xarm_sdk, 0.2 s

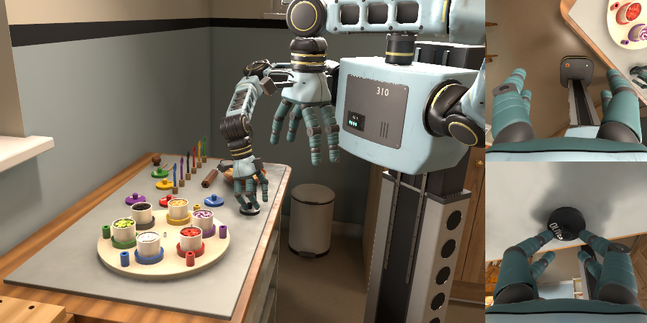R 291 -236 48, -18 26 -95, -82 -57 0, 36, tips 19 -26 131, 19 26 131, -19 26 131, -19 -26 131. L 411 139 335, 0 0 -100, 0 -100 0, 112, tips 19 66 131, 19 -66 131, -19 -66 131, -19 66 131. Base. Camera 854 746 561, -44 -83 -33, -89 46 2
right.set_servo_cartesian([290.5, -236.3, 47.8, 179.8, 18.2, -55.6])
right.set_gripper_position(274)
right.move_thumb(18.8, -25.9, 130.7)
right.move_index(18.6, 26.2, 131.1)
right.move_middle(-18.6, 26.5, 131.3)
right.move_ring(-18.6, -26.2, 131.2)
left.set_servo_cartesian([411.1, 139.5, 334.7, -179.9, 0.1, 0.0])
left.set_gripper_position(850)
left.move_thumb(18.6, 66.1, 131.0)
left.move_index(18.6, -66.1, 131.0)
left.move_middle(-18.6, -66.1, 131.0)
left.move_ring(-18.6, 66.1, 131.0)
base.move(0.0, 0.0, 0.0)

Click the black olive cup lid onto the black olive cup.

right.set_servo_cartesian([290.8, -236.2, 43.8, 179.8, 18.1, -55.6])
right.set_gripper_position(214)
right.move_thumb(18.8, -21.9, 130.7)
right.move_index(18.6, 21.2, 131.1)
right.move_middle(-18.6, 21.5, 131.3)
right.move_ring(-18.6, -21.2, 131.2)
left.set_servo_cartesian([411.0, 139.7, 334.7, -180.0, 0.2, 0.0])
